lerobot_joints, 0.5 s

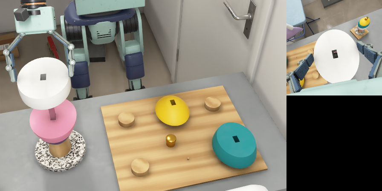R joints -3 26 -41 100 54 38 -61, 612 -243 327, 57 -6 -82, -10 -99 0, 134. Torso joints 429. Base. Camera 1441 -178 1065, -68 17 -71, 24 97 0
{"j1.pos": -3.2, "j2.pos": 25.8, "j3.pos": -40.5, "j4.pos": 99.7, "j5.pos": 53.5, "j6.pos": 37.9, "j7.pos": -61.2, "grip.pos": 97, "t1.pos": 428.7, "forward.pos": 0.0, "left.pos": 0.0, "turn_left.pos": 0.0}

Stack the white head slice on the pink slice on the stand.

{"j1.pos": -0.3, "j2.pos": 29.2, "j3.pos": -36.5, "j4.pos": 102.9, "j5.pos": 61.7, "j6.pos": 33.3, "j7.pos": -69.8, "grip.pos": 91, "t1.pos": 429.9, "forward.pos": 0.0, "left.pos": 0.0, "turn_left.pos": 0.0}
